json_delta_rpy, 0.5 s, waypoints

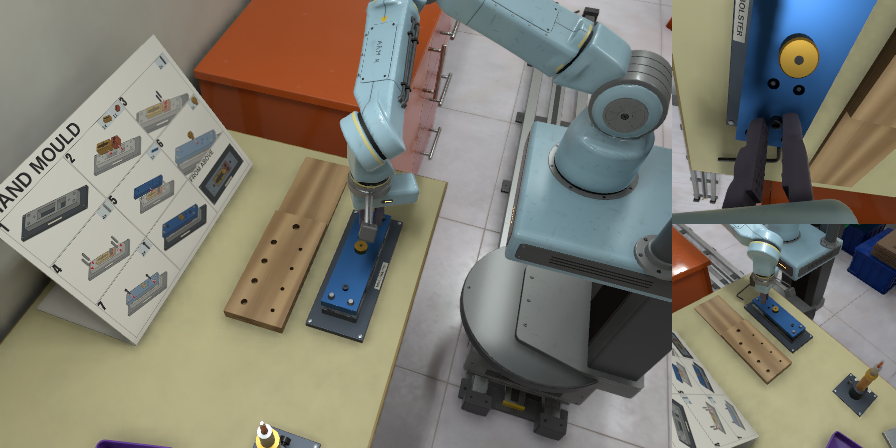R 429 295 805, 1 0 -100, 88 47 1, 14. Camera 289 852 1520, 21 -58 -79, -95 -33 -1

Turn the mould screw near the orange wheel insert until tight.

{"arm": {"position": {"x": -5.6, "y": 4.5, "z": 0.0}, "rotation": {"roll": -0.1, "pitch": 0.0, "yaw": 67.1}}}
